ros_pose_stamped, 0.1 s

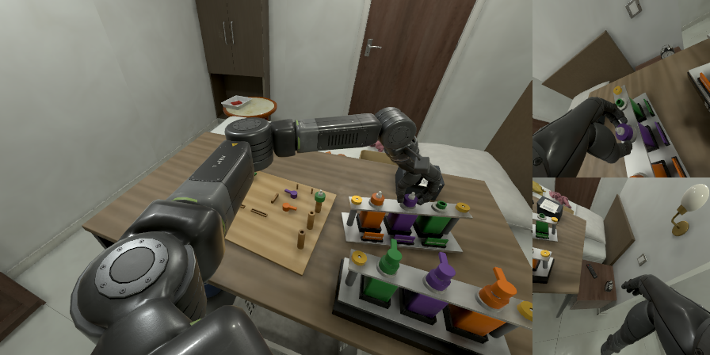R 364 -335 1191, 0 0 -100, 100 0 0, 96, tips 15 -12 123, 21 106 124, 4 106 125, -13 107 122, -28 104 102. L 602 196 983, -1 1 -100, -81 58 1, 30, tips 15 -25 125, 24 -70 126, 6 -70 126, -10 -40 59, -22 -40 54. Base. Head 54 37. Camera 61 70 1397, 44 65 -62, 81 -59 -3
right_pose: {position: {x: 0.3639, y: -0.3350, z: 1.1906}, orientation: {x: -0.707, y: -0.707, z: 0.000, w: 0.002}}
right_gripper: {position: 0.0960}
right_thumb: {thumb_x: 0.0150, thumb_y: -0.0121, thumb_z: 0.1231}
right_index: {index_x: 0.0211, index_y: 0.1057, index_z: 0.1242}
right_middle: {middle_x: 0.0040, middle_y: 0.1063, middle_z: 0.1253}
right_ring: {ring_x: -0.0125, ring_y: 0.1067, ring_z: 0.1216}
right_little: {little_x: -0.0281, little_y: 0.1044, little_z: 0.1022}
left_pose: {position: {x: 0.6018, y: 0.1964, z: 0.9834}, orientation: {x: 0.457, y: -0.889, z: -0.003, w: 0.001}}
left_gripper: {position: 0.0304}
left_thumb: {thumb_x: 0.0146, thumb_y: -0.0247, thumb_z: 0.1247}
left_index: {index_x: 0.0244, index_y: -0.0701, index_z: 0.1257}
left_middle: {middle_x: 0.0056, middle_y: -0.0702, middle_z: 0.1258}
left_ring: {ring_x: -0.0098, ring_y: -0.0401, ring_z: 0.0592}
left_little: {little_x: -0.0217, little_y: -0.0395, little_z: 0.0535}
base: {forward: 0.0000, left: 0.0000, turn_left: 0.000}
head: {pan: 0.942, tilt: 0.647}

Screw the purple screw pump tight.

right_pose: {position: {x: 0.3647, y: -0.3350, z: 1.1904}, orientation: {x: -0.707, y: -0.707, z: 0.000, w: 0.002}}
right_thumb: {thumb_x: 0.0149, thumb_y: -0.0120, thumb_z: 0.1231}
left_pose: {position: {x: 0.6023, y: 0.1958, z: 0.9833}, orientation: {x: 0.622, y: -0.783, z: -0.003, w: 0.002}}
left_gripper: {position: 0.0335}
left_thumb: {thumb_x: 0.0147, thumb_y: -0.0224, thumb_z: 0.1246}
left_index: {index_x: 0.0243, index_y: -0.0712, index_z: 0.1257}
left_middle: {middle_x: 0.0056, middle_y: -0.0707, middle_z: 0.1258}
left_ring: {ring_x: -0.0099, ring_y: -0.0400, ring_z: 0.0591}
left_little: {little_x: -0.0212, little_y: -0.0399, little_z: 0.0539}
base: {forward: 0.0001, left: 0.0000, turn_left: 0.000}
